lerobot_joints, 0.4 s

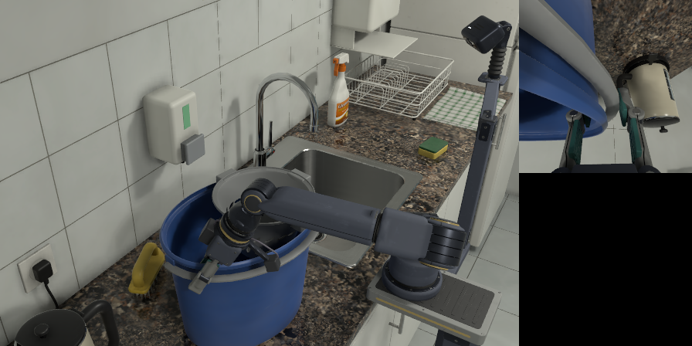R joints 64 -57 79 100 62 64 167, 406 380 1146, 46 20 -86, -40 92 0, 33. Camera -134 991 1877, 47 -71 -53, -84 -55 -1
{"j1.pos": 63.5, "j2.pos": -56.9, "j3.pos": 79.2, "j4.pos": 100.5, "j5.pos": 62.1, "j6.pos": 63.7, "j7.pos": 166.7, "grip.pos": 34}

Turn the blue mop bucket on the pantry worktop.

{"j1.pos": 63.5, "j2.pos": -57.0, "j3.pos": 79.3, "j4.pos": 100.5, "j5.pos": 62.1, "j6.pos": 63.7, "j7.pos": 166.8, "grip.pos": 1}
